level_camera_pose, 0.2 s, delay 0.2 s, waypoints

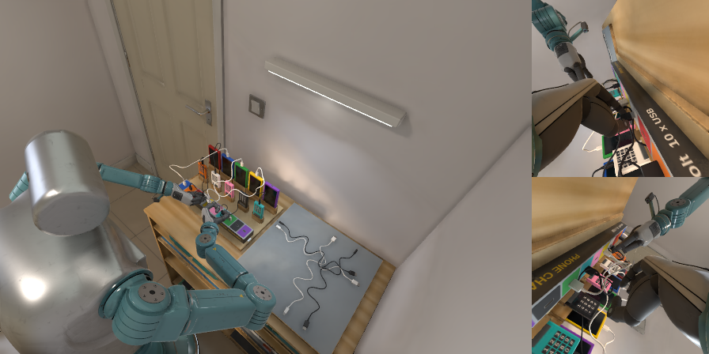R -90 910 704, 61 22 76, -78 0 63, 11, tips 17 28 107, 18 65 108, 6 43 74. L -200 971 806, 66 48 59, -69 7 72, 2, tips 12 -35 123, 16 -59 126, 6 -45 63. Base. Camera 1843, 6 71 70, 100 -9 0
R477728426561522576422500563011t500500500i500500500m500500500 L450743452566548559431507572002t500500500i500500500m500500500 B500500500

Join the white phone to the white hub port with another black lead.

R477728426561524575422500563010 L450745452565548559430507571001t507475489i504528487
